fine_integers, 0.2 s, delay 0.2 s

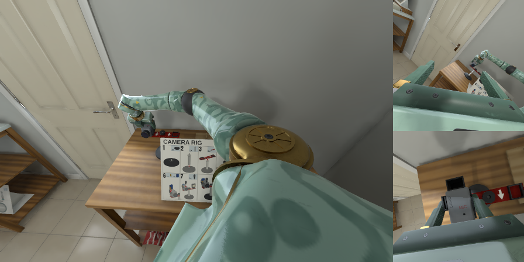R 591 -485 208, 20 -42 -88, -91 -41 -1, 63. L 371 249 344, 68 -73 -7, -64 -64 43, 110. Base. Head -63 38. Camera 72 -77 648, 36 -70 -62, -89 -46 0
59102,-48515,20831,23672,-15365,5913,6250,37057,24929,34390,18163,-3500,13902,11000,0,0,0,-10972,6677

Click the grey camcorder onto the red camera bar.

59016,-48486,21051,23676,-15368,5892,7550,36984,24950,34399,18156,-3503,13909,11000,-3,4,2,-10953,6677
